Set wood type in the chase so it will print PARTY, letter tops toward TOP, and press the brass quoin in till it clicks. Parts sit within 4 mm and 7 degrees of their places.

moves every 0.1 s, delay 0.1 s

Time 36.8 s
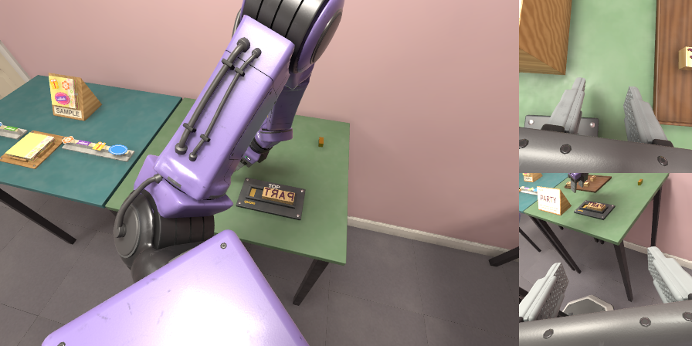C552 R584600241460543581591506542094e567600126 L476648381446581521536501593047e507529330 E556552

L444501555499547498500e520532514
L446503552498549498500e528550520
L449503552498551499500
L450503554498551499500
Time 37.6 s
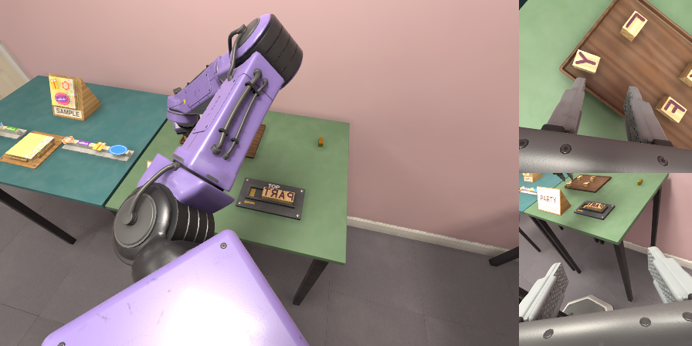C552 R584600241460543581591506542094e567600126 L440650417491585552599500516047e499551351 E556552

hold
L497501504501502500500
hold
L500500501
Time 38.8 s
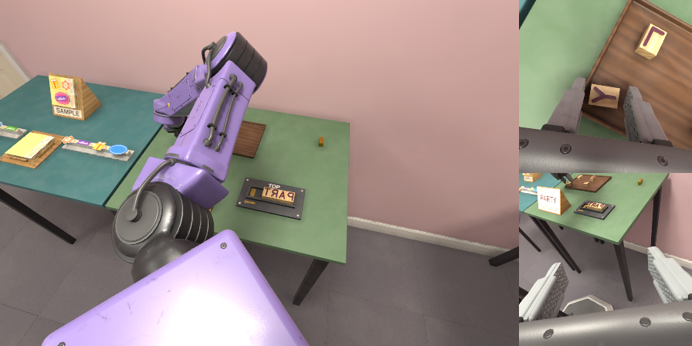C552 R584600241460543581591506542094e567600126 L433659425497585553600500505047e488560358 E556552

hold
hold
hold
L500500500500500499479
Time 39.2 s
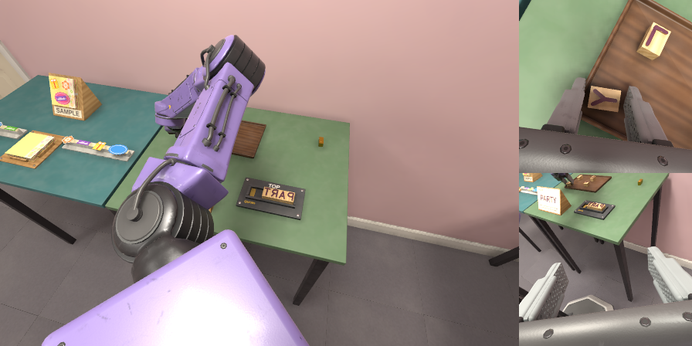C552 R584600241460543581591506542094e567600126 L433660425497585553600500505047e488561359 E556552

hold
hold
hold
L500500500500500500492
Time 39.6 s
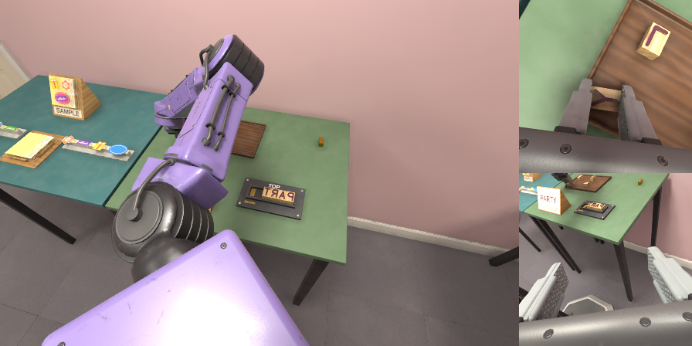C552 R584600241460543581591506542094e567600126 L433661425498585553600499505033e487560359 E556552

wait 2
L500492499e505497498
L500484499e507492496
L502470498500501500500e510484493
L507461494500504500500
L519452483500515500500
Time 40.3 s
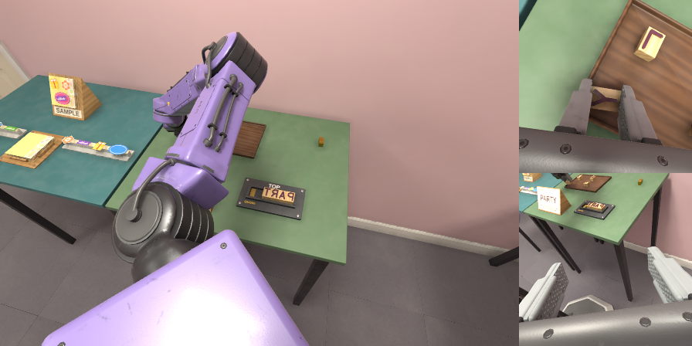C552 R584600241460543581591506542094e567600126 L433656425498585553600500505033e489558358 E556552

L532449471500526500500e517459478
L545454460500538500500e516459475
L552463453500546500500e514463475
L556474449500550500500e511470478
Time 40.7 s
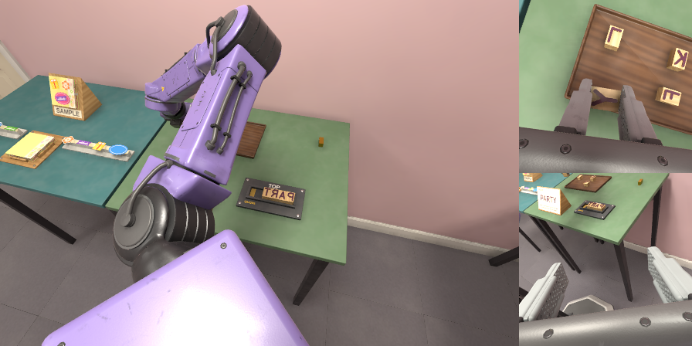C552 R584600241460543581591506542094e567600126 L442641417510585552598500481033e495546352 E556552

L557482447500552500500e510476480
L557489445499552500500e512482481
L557494443499553499500e514487482
L557499441499553499500e518493483
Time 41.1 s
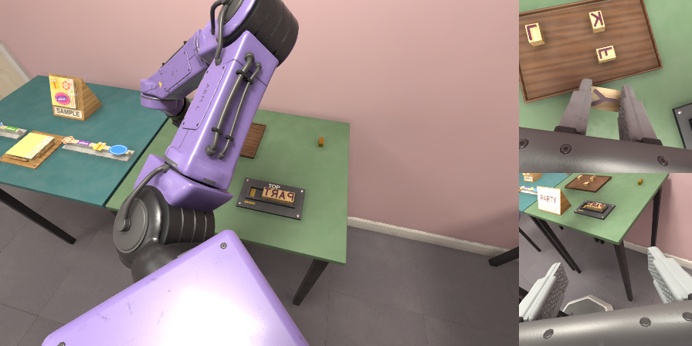C552 R584600241460543581591506542094e567600126 L460633401535585539573501432033e499537344 E556552

L557504440500552499500e522497483
L557511439500551499500e528502482
L557518439499549499500e533508480
L554528441499543500500e534514481
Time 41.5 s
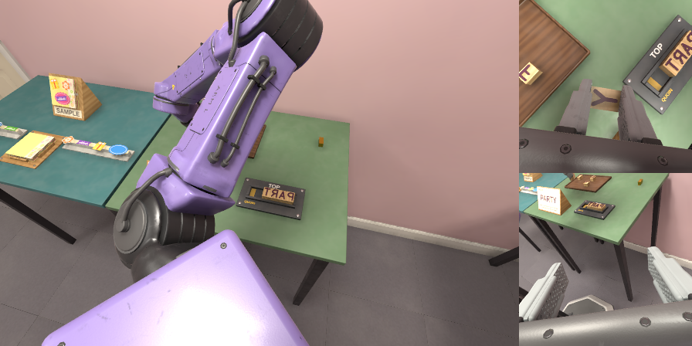C552 R584600241460543581591506542094e567600126 L479634382551585513523501403033e506536338 E556552

L550537445499535500500e533519483
L539544456500523500500e525523491
L527544469e517524499
L514532483e509518503
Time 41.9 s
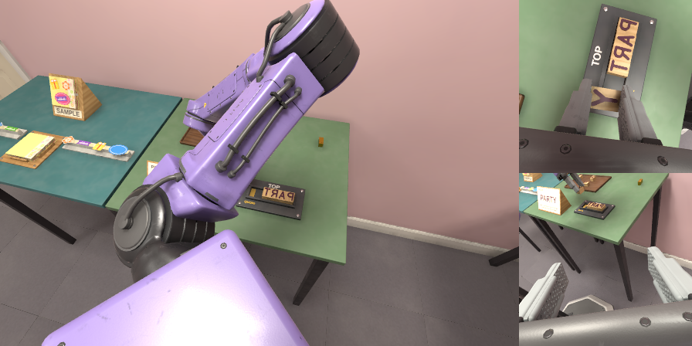C552 R584600241460543581591506542094e567600126 L495644364552585490480501402033e517541332 E556552

hold
hold
hold
hold
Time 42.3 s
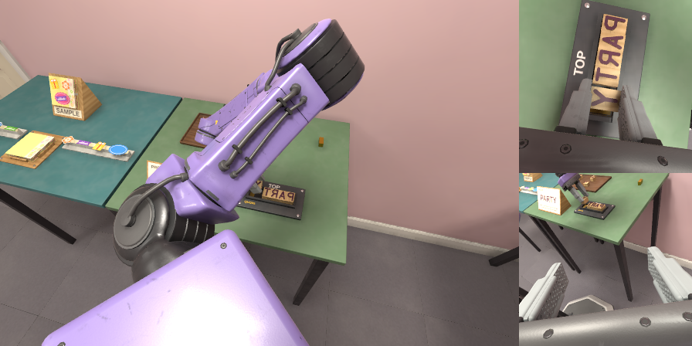C552 R584600241460543581591506542094e567600126 L499652359552585488477501403033e519545333 E556552

hold
L502506500499501500500
L504512500
L504516499499501500500
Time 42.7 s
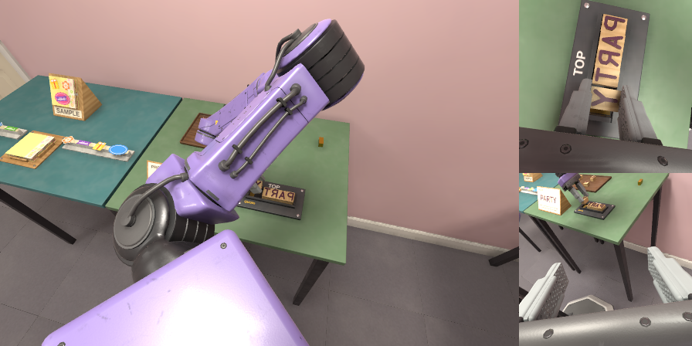C552 R584600241460543581591506542094e567600126 L499653360551585488477501403033e519545333 E556552

L503516499
L502513499
L502510500
L502506500
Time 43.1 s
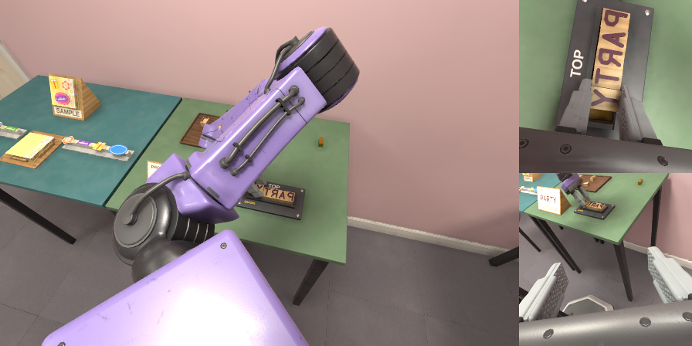C552 R584600241460543581591506542094e567600126 L500658359551585487476500403033e519549335 E556552

L501504500500500500514
hold
hold
hold
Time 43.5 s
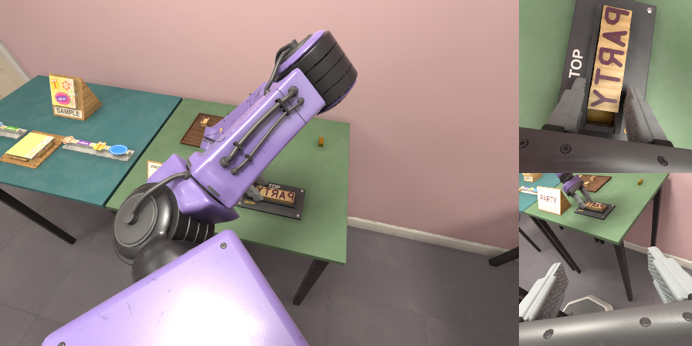C552 R584600241460543581591505542094e567600126 L501659359551585487476500403047e519550336 E556552

L500499500
L500493500e503497495
L502485502e503492491
L510477510e503485487
L520472520500500499500e501482486
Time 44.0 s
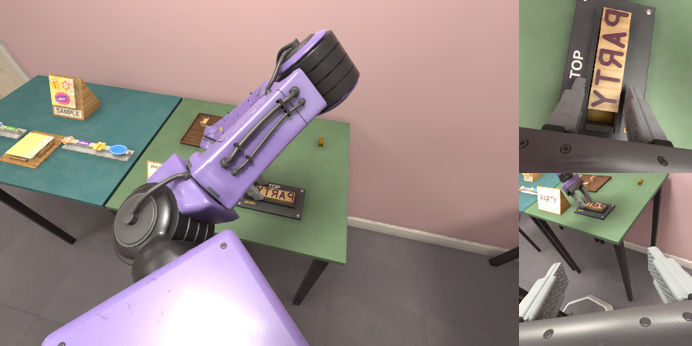C552 R584600241460543581591506542094e567600126 L501658359551585487476500403047e520549335 E556552

L535475535499500498500e501486489
L545482546e499494496
L553489554499500497500e499502503
L556493557e497508510
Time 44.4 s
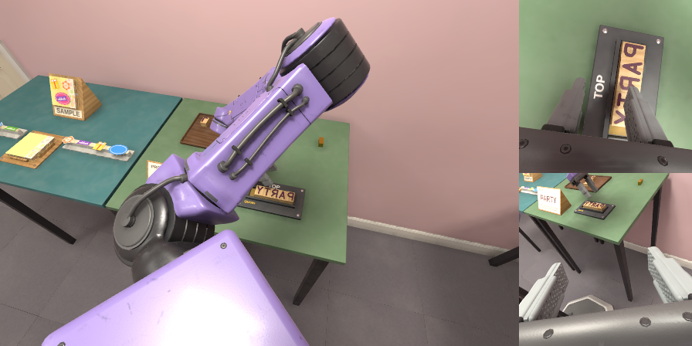C552 R584600241460543581591505542094e567600126 L510650369552584486476499403047e520544332 E556552

L557496558500499496500e496514515
L557499557e495519518
L557501557500499496500e494527522
L557504557500499497500e493533524
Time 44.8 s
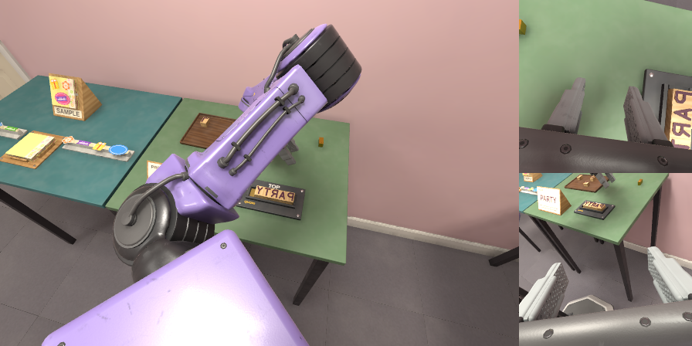C552 R584600241460543581591505542094e567600126 L529648388555582486476499403047e519548335 E556552

L556507558500499497500e490541527
L554511556500499497500e486549529
L547515549
L538517540
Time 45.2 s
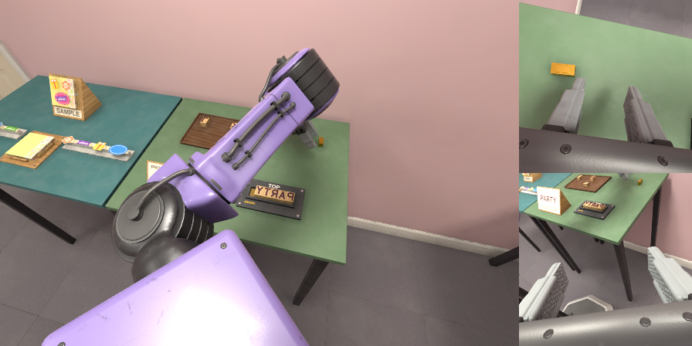C552 R584600241460543581591506542094e567600126 L547650407557581485476499403047e516560344 E556552

L523513525
L511507513
hold
hold
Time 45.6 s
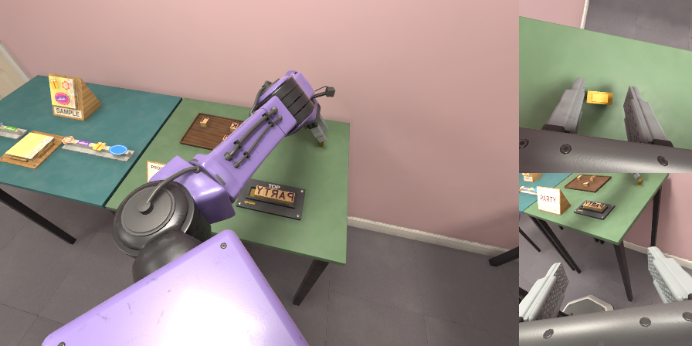C552 R584600241460543581591506542094e567600125 L557654416558580485476499403047e510574350 E556552

L500501500
hold
L501506501500498500500
L502513501500494500500
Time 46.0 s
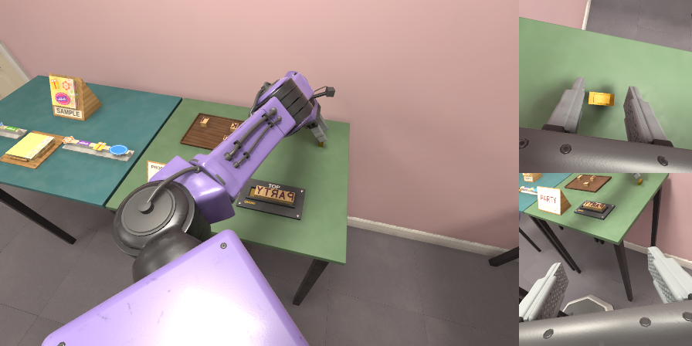C552 R584600241460543581591506542094e567600126 L557655417558580486477500403047e510575350 E556552

L503518500500493500500
L504519500
L504516500
L503511500
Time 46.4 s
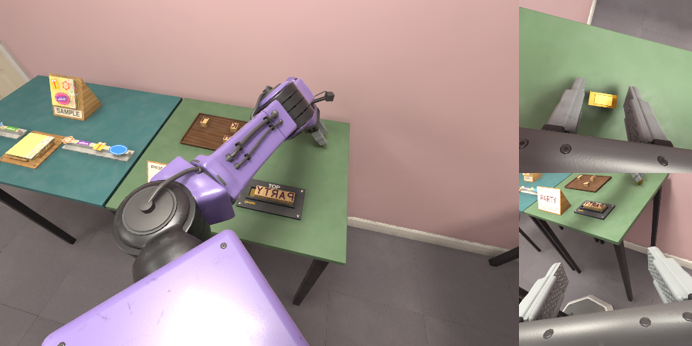C552 R584600241460543581591506542094e567600126 L558659417559580489483500402047e511577350 E556552

hold
L501502500
hold
L500500500500500500479
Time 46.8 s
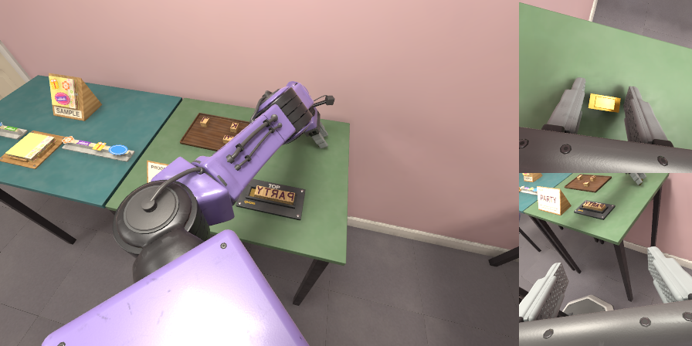C552 R584600241460543581591506542094e567600126 L559662417559580490483500401047e511579350 E556552

L500500500
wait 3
L500500500500500500492
hold
hold
L500492500
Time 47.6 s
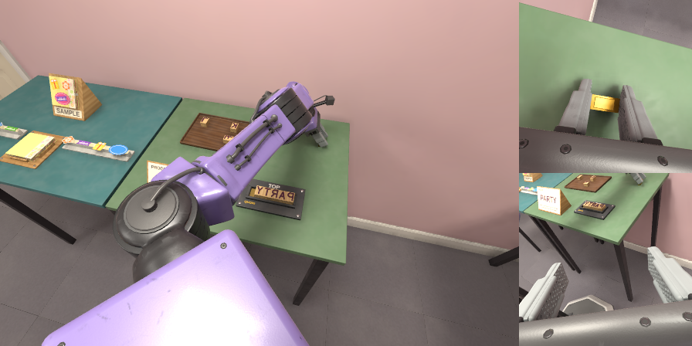C552 R584600241460543581591506542094e567600126 L559662417559580490483500401033e510580350 E556552

L499484499500498500500
L496477497500489500500e517465485
L492475494500477500500e527455475
L487479492500464500500e533451464
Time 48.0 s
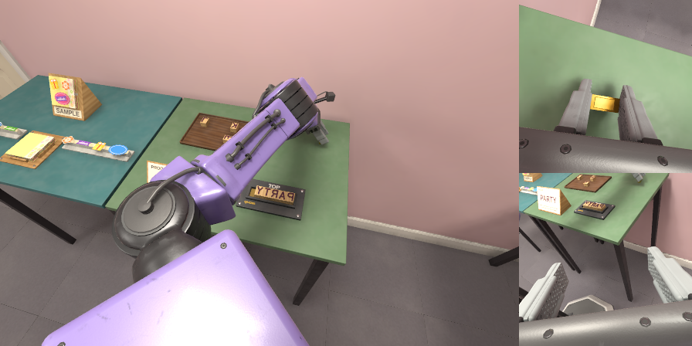C552 R584600241460543581591506542094e567600125 L558658417560580493489500401033e512575348 E556552

L483484491500455500500e532453458
L480490491500450501500e530461455
L477493491500448501500e528469452
L476495491500447501500e526478452
